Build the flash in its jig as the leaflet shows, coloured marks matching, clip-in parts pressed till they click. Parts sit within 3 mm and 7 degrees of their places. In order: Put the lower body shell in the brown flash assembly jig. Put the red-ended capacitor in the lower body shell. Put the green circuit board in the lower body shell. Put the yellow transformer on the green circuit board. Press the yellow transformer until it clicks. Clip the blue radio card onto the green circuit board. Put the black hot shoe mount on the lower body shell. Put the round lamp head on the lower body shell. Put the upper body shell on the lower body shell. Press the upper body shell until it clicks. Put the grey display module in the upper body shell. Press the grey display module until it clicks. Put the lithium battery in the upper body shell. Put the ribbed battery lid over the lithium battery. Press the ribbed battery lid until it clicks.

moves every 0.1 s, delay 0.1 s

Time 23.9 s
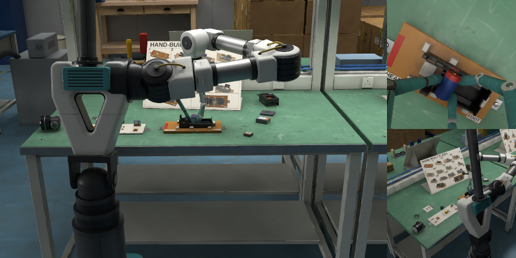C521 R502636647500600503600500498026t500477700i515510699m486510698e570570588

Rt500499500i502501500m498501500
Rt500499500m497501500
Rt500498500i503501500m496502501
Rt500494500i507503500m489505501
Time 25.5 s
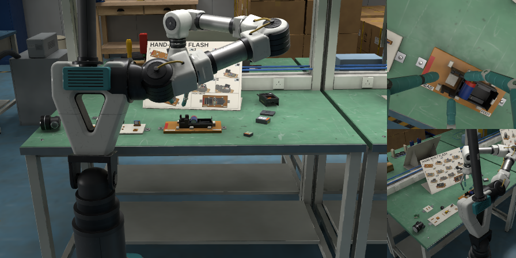C521 R481618653501600502600499490047t500470700i526515700m474515700e556545613

R416498525500512501500e442461570
R416499525500512502500e437467564
R416499525500512502500e432473559
R416499525500513502500e430478553
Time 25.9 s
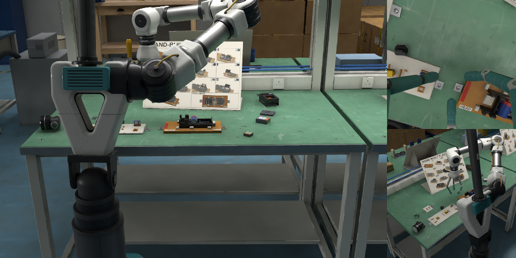C521 R453618660501600501597499477047t500470700i526515700m474515700e533532636

R416499525500513501500e427483548
R417500526500513501500e426489543
R417500526501512501500e425493537
R417499525501512501500e424497532
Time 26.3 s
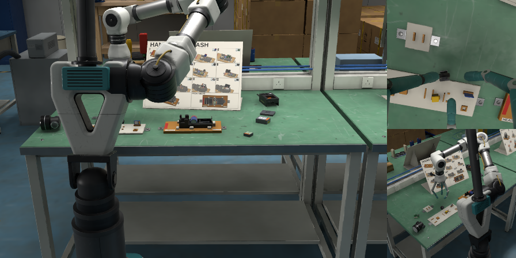C521 R426618667501600500593499463047t500470700i526515700m474515700e506526650

R416499525501511501500e423502528
R420504523500510501500e427506523
R426513522500509501500
R439523518501508501500
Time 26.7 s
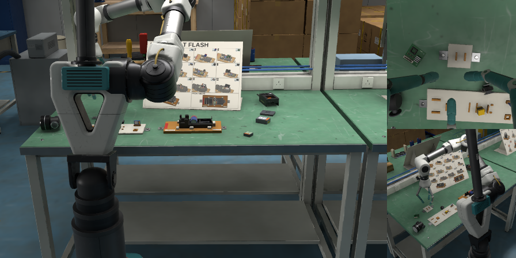C521 R395619675501600499587499450047t500470700i526515700m474515700e480527657

R455532513501506501500
R472535508501504501500
R486533504
R494525501
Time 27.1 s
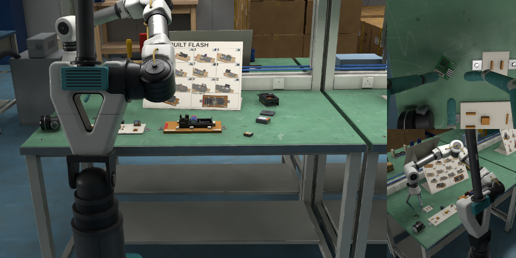C521 R383629678500600499584499446047t500470700i526515700m474515700e467534661

hold
hold
hold
hold
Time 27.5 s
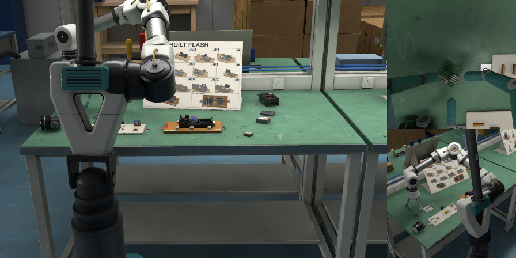C521 R382634679500600500584500445047t500470700i526515700m474515700e467535662

R501505500t500504500i497498500m503498500
R502511500500501500500t500506500i492495500m508495500
R502516500t500506500i491495500m505497500
R502518500t500506500i495497500m505497500
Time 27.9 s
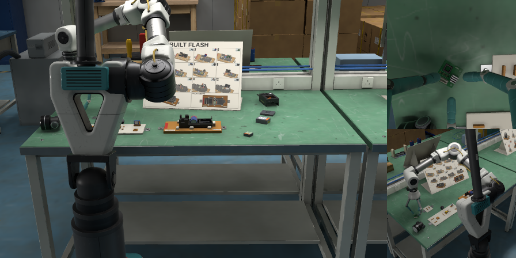C521 R383636679500600500583500445036t500475700i521512700m479512700e467537663

R501516499t500503499i498499499m504498499
R500512499t500507498i493496497m510495497
R499507499t500502499i498499499m502499499
Rt500505499i495497499m505497499
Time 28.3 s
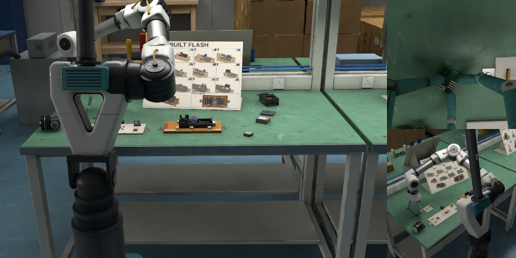C521 R383641679500600500583500445020t500482699i514508698m487508698e467539664

Rt500499501i503502502m497502502
Rt500502500i498499500m503498500
Rt500498501i503502501m497502501
hold
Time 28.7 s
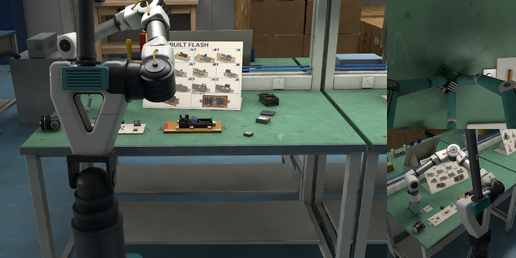C521 R383642679500600500583500445019t500484699i514508699m487508699e466539664

Rt500503501i497498501m503498501
Ri497498500m504498500
Rt500505500i496498500m505497500
Rt500506500i499500500m501499500
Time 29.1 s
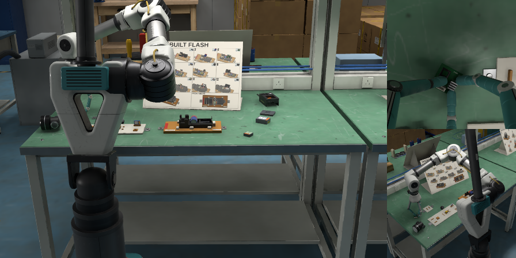C521 R383641679500600500583500445016t500487700i513507700m488507700e467539664

hold
Rt500501500
Rt500504498i494496498m507496497
Rt500507497i490494496m511494496
R499494499i490494496m511494496
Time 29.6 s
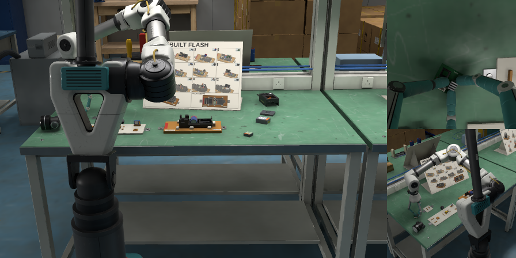C521 R383642679500600500583500445011t500490699i512506700m489506700e467539664

R499482499t500507498i489495496m512494496e500490495
R503464498501505500500e507480490
R510446495501513500500e515470484
R525440490500523500500i489495496m512495496e528464479
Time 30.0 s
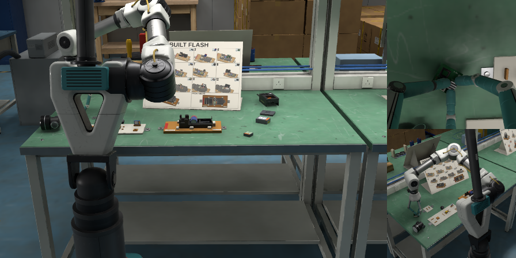C521 R384635679500600500582500442010t500492699i512506699m489505699e469533661

R544447485500530500500
R561463480499536500500
R572480477500541500500
R576492475499544500500e566477465
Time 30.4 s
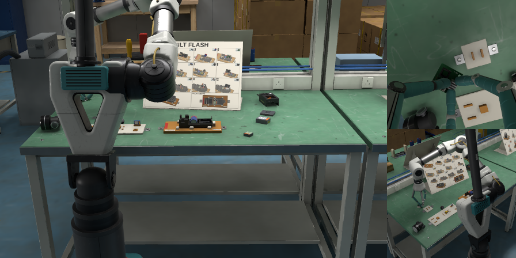C521 R402618674499600501552501415010t500492699i512506699m489505700e486521652

R576497475499547500500e565482462
R574499474499548500500e568496466
R573499475499549499500e573512471
R573500476499550499500e576524472
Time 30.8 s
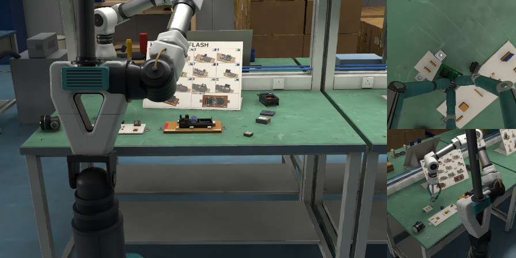C521 R425618668499600501508501400010t500492699i512506699m489505700e510518641

R573499476499551499500e574528467
R573499476499551499500e574533461
R573499476499550499500e572539456
R573500476499549499500i488496496e570547452
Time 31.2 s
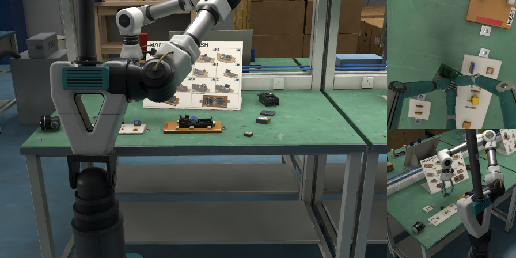C521 R450618661499600501451500413010t500492699i512506699m489505700e536528630

R574500476499549499500e566552446
R575499475499548499500e560556440
R577499475499546499500
R575501475499542499500
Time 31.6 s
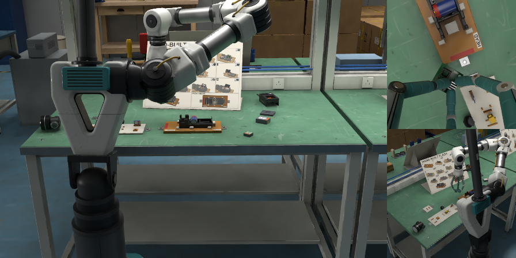C521 R475618655498600501412499452010t500492699i511507699m489505700e558545611

R573504476499537499500e535561432
R564510479499531498500
R553518483499524498500
R537523488499517498500t500505498m513495495
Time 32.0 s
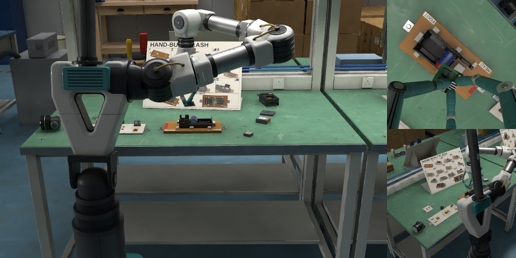C521 R499620648498600501400498492010t500492699i511507699m489505700e568564591

R522525492500510499500
R510520495500505499500
R503512498
hold
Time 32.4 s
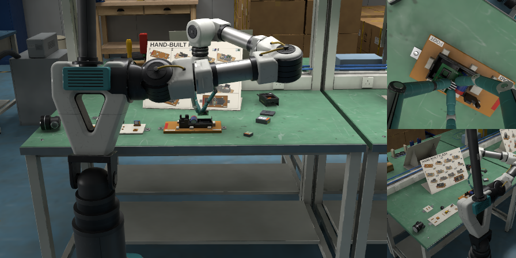C521 R507628646499600501400499504010t500492699i512507699m489505700e570571584

hold
hold
R499504499500499500500
R500508499500499501500
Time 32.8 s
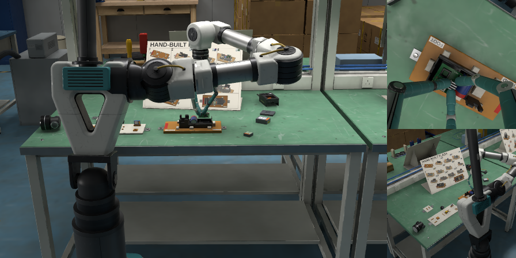C521 R508629646500600501400500504010t500492698i512507699m489505700e570571584

R500513499500498502500
R500513500
R499513500m513496495
R499510500501499501500
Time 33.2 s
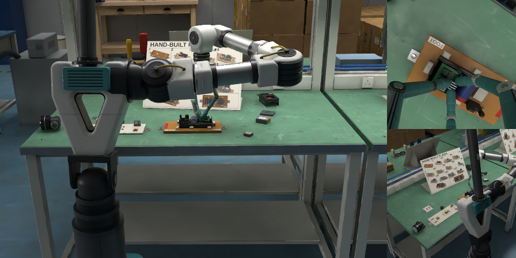C521 R508633646498600501400498502010t500492698i512507699m489505700e570574583

R499508499
R499505499
R499503499
hold
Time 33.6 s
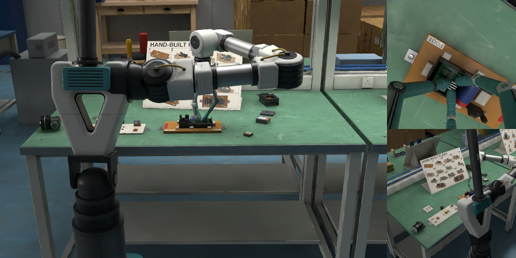C521 R508636646497600501400497501010t500492698i512507699m490506699e570575582

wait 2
Rt500502499i494498498m507498498
Rt500499500i500500501m500500501
Ri501500500m499500500
Rt500499500i501501500m499501500
Rt500498500i502501500m498501500
Rt500497500i503502500m497502500
Rt500495500i504503500m496503500
